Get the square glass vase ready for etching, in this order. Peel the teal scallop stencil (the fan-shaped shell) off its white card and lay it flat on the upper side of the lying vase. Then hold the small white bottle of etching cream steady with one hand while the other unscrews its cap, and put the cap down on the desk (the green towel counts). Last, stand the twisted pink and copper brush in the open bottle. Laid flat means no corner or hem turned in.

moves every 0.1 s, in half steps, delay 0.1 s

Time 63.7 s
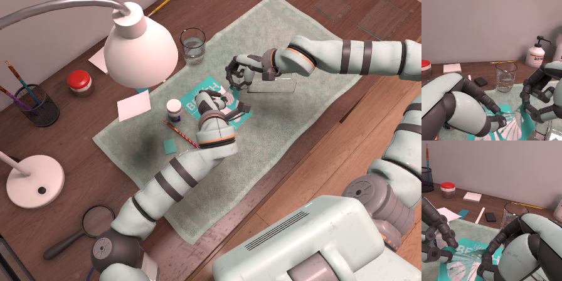C566 R517692373453582467442500582000t515530592i516540591m506538552e621643348 L510690362547567558578500438000t513469604i514452605m505463563e459676268

L497498492
hold
hold
L500496496
L498496495
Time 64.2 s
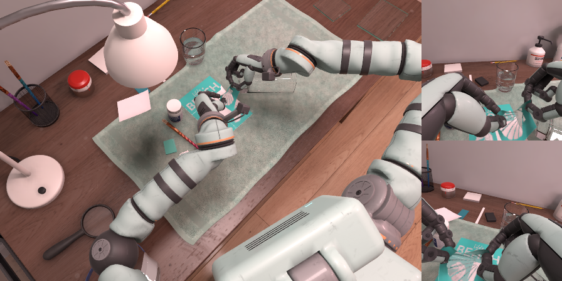C566 R517692373453582467442500582000t515530592i516540591m506538552e621643348 L510690362547567558578500438000t513469604i514452605m505463563e459676267

L496496494
L497496492
L497496492
Le496494498
L498496495
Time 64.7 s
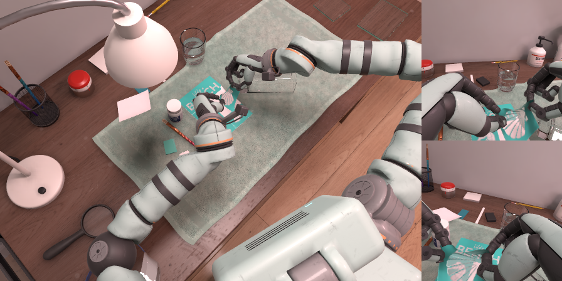C566 R517692373453582467442500581000t515530592i516540591m506538552e621643348 L509690361547567558578500438000t513469604i514452605m505463563e458677267

L500496496
hold
hold
L498496495
hold
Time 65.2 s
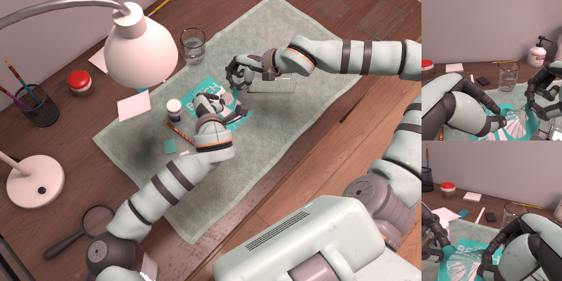C566 R517692373453582467442500582000t515530592i516540591m506538552e621643348 L509690360547567558578500438000t513469604i514452605m505463563e457676266

L498496495
L498496495
L498496495
hold
hold
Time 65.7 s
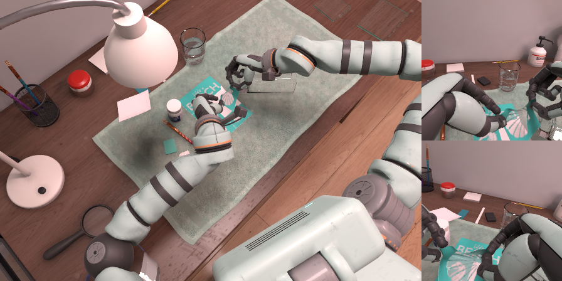C566 R517692373453582467442500582000t515530592i516540591m506538552e621643348 L508690360547567558578500438000t513469604i514452605m505463563e457676266

hold
Lt500495500i500504500
hold
Lt500495500
Lt500495500i501505500
